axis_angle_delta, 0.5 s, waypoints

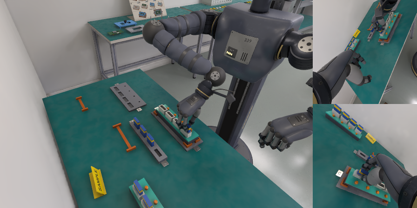R 471 42 84, 6 -1 -100, 98 -18 6, 9, tips 14 34 124, 24 57 126, 6 58 126, -10 42 56, -22 42 51. L 410 317 183, -1 1 -100, -74 67 2, 27, tips 15 -18 124, 15 -76 125, 7 -43 74, -10 -40 66, -21 -39 59. Base. Camera 919 356 646, -51 -57 -64, -75 66 1

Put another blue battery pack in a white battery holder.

right position: 0.9 -0.5 3.7; rotation: 0.07 0.61 0.79 0.5; gripper: 2.0; thumb: 0.0 -0.5 0.0; index: 0.0 0.6 0.0; middle: 0.0 0.6 0.0; ring: 0.0 -0.1 0.6; little: 0.0 -0.1 0.4
left position: 0.0 0.0 0.0; rotation: 0.03 -1.00 -0.01 0.3; gripper: 2.8; thumb: 0.0 0.0 0.0; index: 0.0 0.0 0.0; middle: 0.0 0.0 0.0; ring: 0.0 0.0 0.0; little: 0.0 0.0 0.0
base: 0.0 0.0 0.0
